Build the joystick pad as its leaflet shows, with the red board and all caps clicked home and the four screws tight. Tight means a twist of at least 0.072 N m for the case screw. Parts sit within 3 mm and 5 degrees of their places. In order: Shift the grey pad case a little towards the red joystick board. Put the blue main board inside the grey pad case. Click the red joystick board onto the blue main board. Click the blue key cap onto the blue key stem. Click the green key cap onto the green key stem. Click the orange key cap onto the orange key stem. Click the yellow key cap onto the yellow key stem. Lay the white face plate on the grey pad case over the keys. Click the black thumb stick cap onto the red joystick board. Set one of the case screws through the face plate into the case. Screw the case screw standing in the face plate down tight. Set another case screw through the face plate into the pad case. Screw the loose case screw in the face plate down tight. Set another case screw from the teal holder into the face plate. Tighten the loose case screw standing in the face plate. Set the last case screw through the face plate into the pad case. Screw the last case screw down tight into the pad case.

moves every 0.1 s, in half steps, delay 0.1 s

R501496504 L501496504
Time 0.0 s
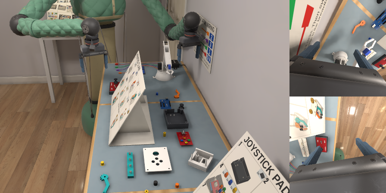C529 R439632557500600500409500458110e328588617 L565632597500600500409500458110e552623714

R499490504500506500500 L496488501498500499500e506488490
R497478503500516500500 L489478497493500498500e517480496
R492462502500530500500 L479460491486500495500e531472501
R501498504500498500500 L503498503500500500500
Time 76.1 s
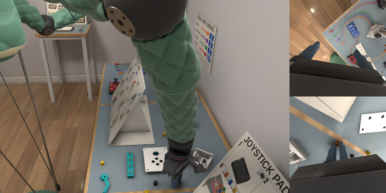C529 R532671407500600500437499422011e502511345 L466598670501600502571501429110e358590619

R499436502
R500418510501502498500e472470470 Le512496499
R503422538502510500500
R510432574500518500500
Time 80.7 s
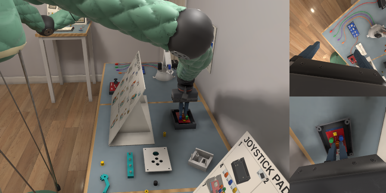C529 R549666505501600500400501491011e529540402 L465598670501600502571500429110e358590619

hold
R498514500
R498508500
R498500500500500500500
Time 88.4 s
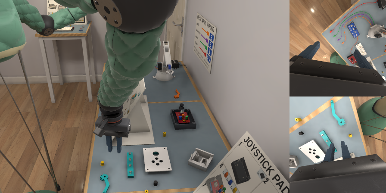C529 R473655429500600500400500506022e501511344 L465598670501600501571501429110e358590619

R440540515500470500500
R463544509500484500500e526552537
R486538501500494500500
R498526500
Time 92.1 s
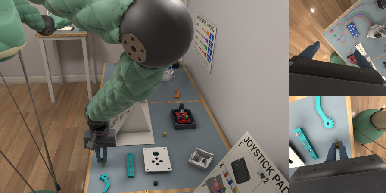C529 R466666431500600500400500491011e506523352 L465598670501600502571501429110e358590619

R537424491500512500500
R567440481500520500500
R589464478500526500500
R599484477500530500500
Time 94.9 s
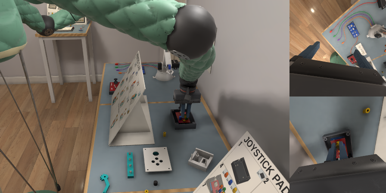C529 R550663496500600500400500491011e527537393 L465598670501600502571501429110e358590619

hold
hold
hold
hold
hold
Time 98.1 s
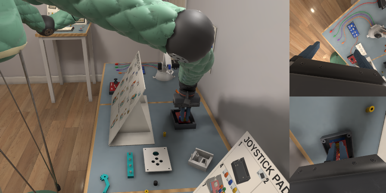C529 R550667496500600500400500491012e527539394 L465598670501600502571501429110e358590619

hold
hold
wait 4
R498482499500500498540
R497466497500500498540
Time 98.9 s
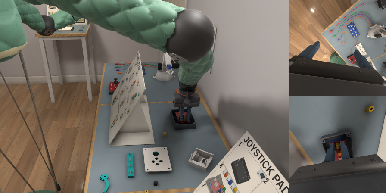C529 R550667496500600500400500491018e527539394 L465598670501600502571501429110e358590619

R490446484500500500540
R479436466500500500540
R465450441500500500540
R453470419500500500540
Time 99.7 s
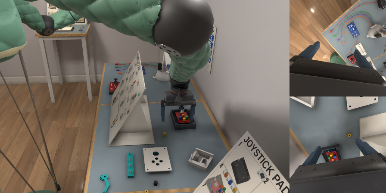C529 R536654471501600500400501491110e517525366 L465598670501600502571501429110e358590619

R447498412
R447498412
R446502406
R447508410
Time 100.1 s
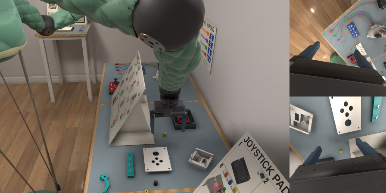C529 R525654452501600500400501491110e508516353 L465598670501600501571500429110e358590619

R456524429
R469536448
R483540471
R494536491
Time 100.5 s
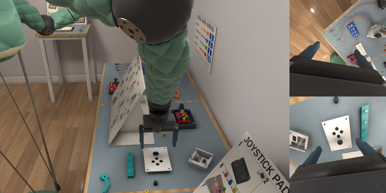C529 R517660437500600500400500491110e506515350 L465598670501600502571501430110e358590619

R498522500
R498510500
hold
R496498499
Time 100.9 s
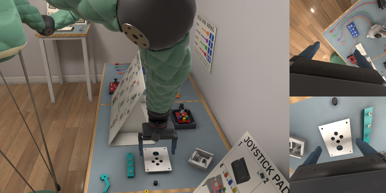C529 R517665437500600500400500491110e507517351 L466598670501600502571501429110e358590619

hold
hold
R498508500
R496518501
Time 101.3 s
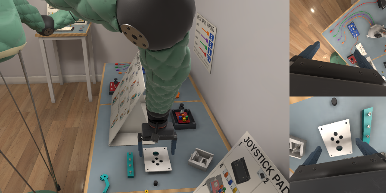C529 R517666437500600500400500491110e507518352 L465598670501600502571501429110e358590619

R496522499e516518523
R496520499
R498514500
R495508497498500500500
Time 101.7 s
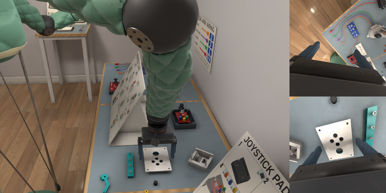C529 R517671437500600500400500491110e509520354 L465598670501600502571501429110e358590619

hold
hold
hold
R496498501500500500480
hold
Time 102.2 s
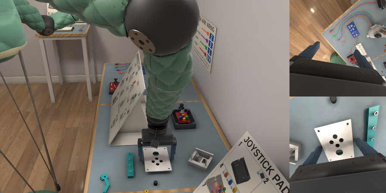C529 R516672437500600500400500491104e509520355 L465598670501600502571501429110e358590619

hold
hold
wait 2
R498482499
R498462500
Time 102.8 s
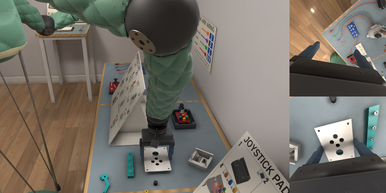C529 R516672437500600500400500491095e509520354 L465598670501600502571501429110e358590619

R499440506
R504424516
R518434541
R534450570
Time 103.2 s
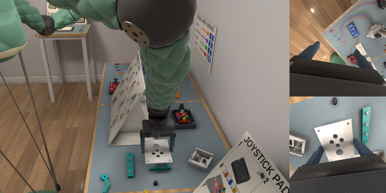C529 R517658439500600500400500491095e506514350 L465598670501600502571501429110e358590619

R540472587
R543486592
R544494594
R541496591
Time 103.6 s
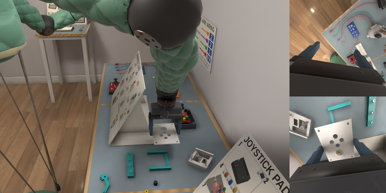C529 R528654461499600499400499491095e514522361 L466598670501600501571501429110e358590619

R541494591501498498500e542536578
R541494593
R541496593
R541498591
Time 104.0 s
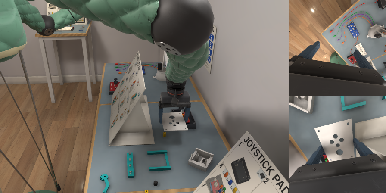C529 R538654481500600500400500490095e522529376 L465598670501600502571501429110e358590619

R543500590
R541504589e531534591
R533514574
R527522557
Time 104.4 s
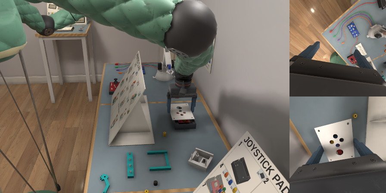C529 R548656500500600500400500490095e527535393 L466598670501600502571501429110e358590619

R512530530
R500530510
R498520499
R498508499
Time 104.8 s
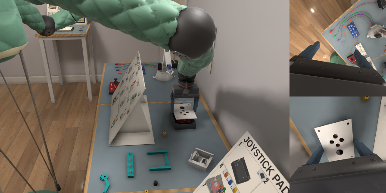C529 R550662505500600500400500490095e528540398 L465598670501600502571501429110e358590619

R496502499
hold
hold
hold
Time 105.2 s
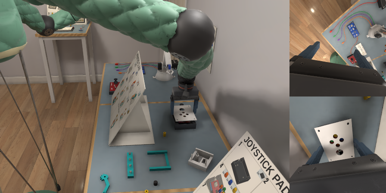C529 R550663505500600500400500490095e528540399 L465598670501600502571501429110e358590619

R498496499
hold
hold
hold
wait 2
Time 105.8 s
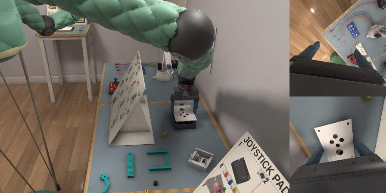C529 R550663504500600500400500490095e528540399 L465598670501600502571501429110e358590619

hold
R498498500
R496502501
R496502499
R498502499
R498502499
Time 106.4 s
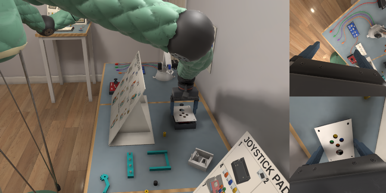C529 R550664504500600500400500490095e528541399 L465598670501600502571501429110e358590619

R496502501
R498502500
R498504499
R498504499
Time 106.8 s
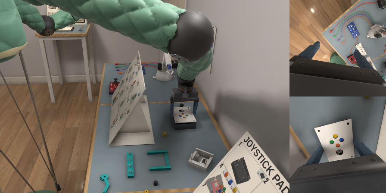C529 R549666504500600500400500490095e528541400 L465598670501600502571501429110e358590619

R498502500
R498500500
hold
R498498499
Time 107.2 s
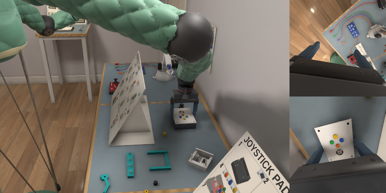C529 R550667504500600500400500490095e528542400 L465598670501600502571501429110e358590619

hold
hold
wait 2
R498498500
hold
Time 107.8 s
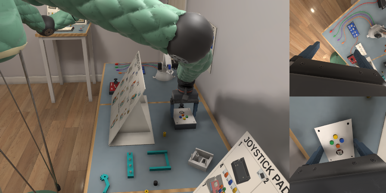C529 R550667504500600500400500490095e528542400 L465598670501600502571501429110e358590619

R496500501
hold
hold
R498498499500500500510
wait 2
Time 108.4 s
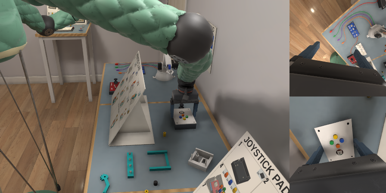C529 R550668504500600500400500490095e528542400 L465598670501600502571501429110e358590619

R496498501
hold
hold
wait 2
R498482499
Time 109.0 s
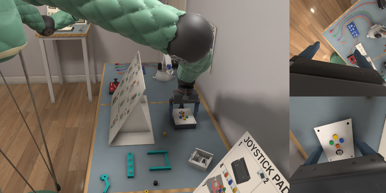C529 R550668505500600500400500490105e528542400 L465598670501600502571501429110e358590619

R498464500
R499444511500496500500
R498434525500490500500e511480520
R499446556500476500500
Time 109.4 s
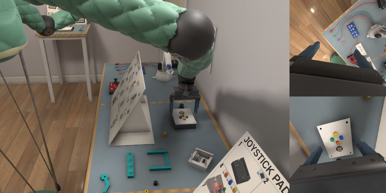C529 R550659506500600500401500488105e529538399 L465598670501600502571501429110e358590619

R505466585500464498500
R504488598500460500500
R504500598500460500500
R503516578500468498500
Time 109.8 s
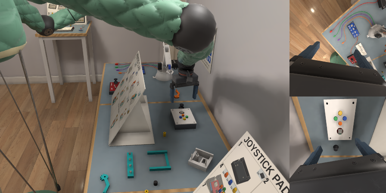C529 R551654524499600500407500463105e532540415 L465598670501600501571501429110e358590619

R500526558500476498500
R498530527500488500500
R498528509
R498520499
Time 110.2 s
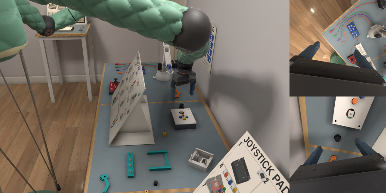C529 R552660535500600500414499449105e532545424 L466598670501600502571501429110e358590619

R498510499
hold
hold
hold
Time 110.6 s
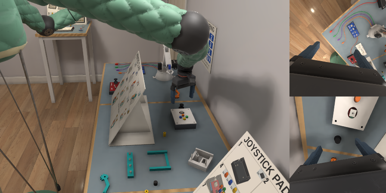C529 R552663535500600500414500449105e531546425 L465598670501600502571501429110e358590619

hold
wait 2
R496496499
R496496499
hold
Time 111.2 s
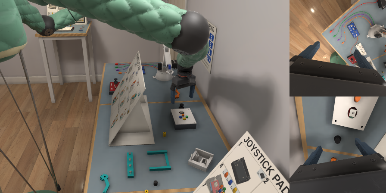C529 R552663535500600500414500449105e531546425 L465598670501600502571501429110e358590619

hold
R498510499500500500460
R497524497500500500460
R496532499500500498460
R498528500500500498460
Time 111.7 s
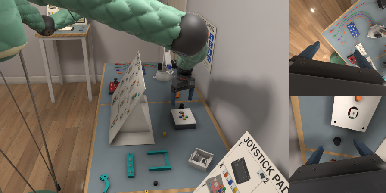C529 R552668534500600500414500450076e531548426 L465598670501600502571501429110e358590619

R496520501500500500464
R498510499
R498502499
hold
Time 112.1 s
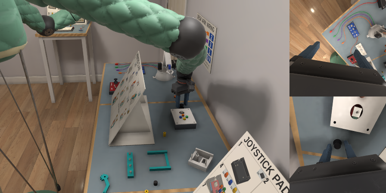C529 R552672534500600500414500450040e530550427 L465598670501600502571501429110e358590619

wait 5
R496496501
hold
hold
R498496500
hold
R498496500500500500473
hold
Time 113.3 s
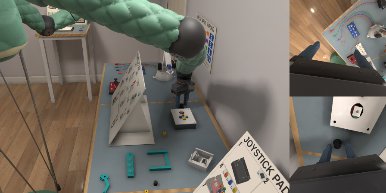C529 R552672535500600500414500450040e530550428 L465598670501600502571501429110e358590619

hold
hold
hold
hold
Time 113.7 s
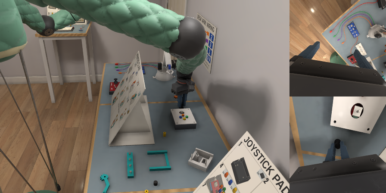C529 R552672535500600500414500450015e530550428 L465598670501600502571501429110e358590619

R498482499e504494516
R498464499
R498440500
R495426495500498500500
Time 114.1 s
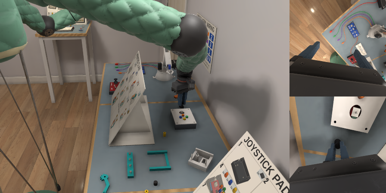C529 R552667535500600500414500450015e532546426 L465598670501600502571501429110e358590619

R493420473500488500500
R492428451500478500500
R489454429500470500500
R487484415500464500500
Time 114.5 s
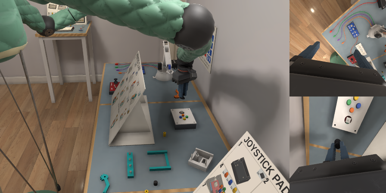C529 R551651527500600500420500440015e532537412 L465598670501600501571500429110e358590619

R489510420500466500500
R490524445498474500500
R492530469498486500500
R496528493
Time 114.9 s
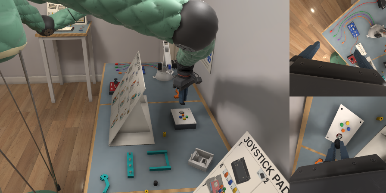C529 R549655512500600500436500423015e530537403 L465598670501600502571501430110e358590619

R498518500
R498508500
R496500499
R495498497
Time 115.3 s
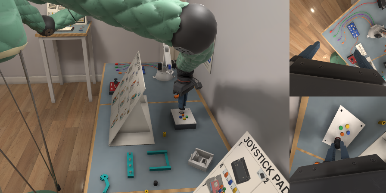C529 R549659512500600500436500423017e530538404 L465598670501600501571501429110e358590619

hold
R498496500500498500500
hold
hold
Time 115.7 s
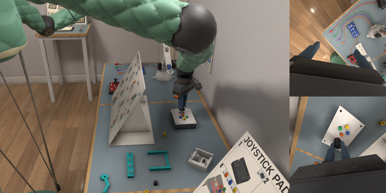C529 R549659512500600500437500423019e530538404 L465598670501600502571501429110e358590619

hold
hold
hold
hold
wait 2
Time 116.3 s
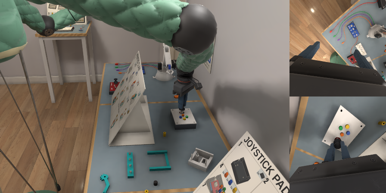C529 R549659512500600500437500423019e530538404 L465598670501600502571501429110e358590619

R498502499
R498506499e503506522
R496506499
R496504501
R498506499
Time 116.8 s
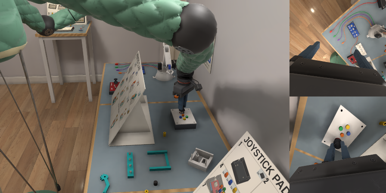C529 R549660512500600500437500423019e530538405 L465598670501600502571501429110e358590619

R498506499
R498508499
R498508499
R498506499
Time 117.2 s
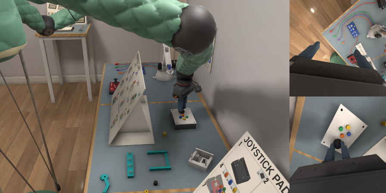C529 R549663512500600500437500423019e530539406 L465598670501600502571501429110e358590619

R498506499
R498510499
R498512499
R496512499
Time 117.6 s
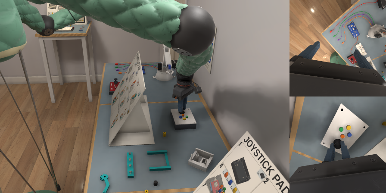C529 R549663512500600500437500423019e530540406 L465598670501600502571500429110e358590619

R496510499
R496504499
R496498499
R496496499
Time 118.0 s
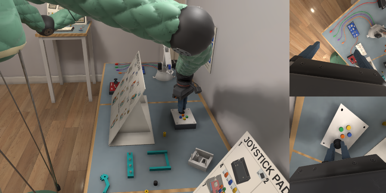C529 R549663512500600500437500423019e530540406 L466598670501600501571501429110e358590619

hold
hold
R496496499500500500510
hold
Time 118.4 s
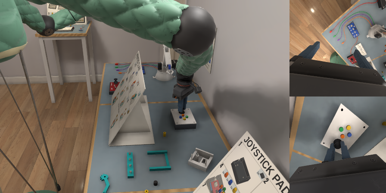C529 R549663512500600500437500423019e530539406 L465598670501600502571501429110e358590619

hold
hold
hold
hold
R498480500
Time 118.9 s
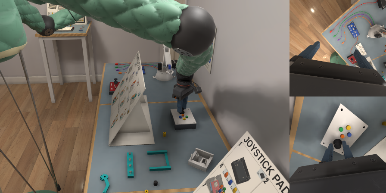C529 R549663512500600500437500423029e530539406 L465598670501600502571501429110e358590619

R497462495500498498500
R491454465500486498500
R484456434500472500500
R481468408500462500500
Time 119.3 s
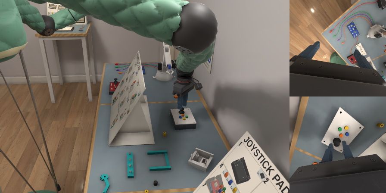C529 R548656506501600500443500418029e529534396 L466598670501600501571500429110e358590619

R480484396500456500500
R479494390500454502500
R478496394499454502500e478470437
R476498395498456500500
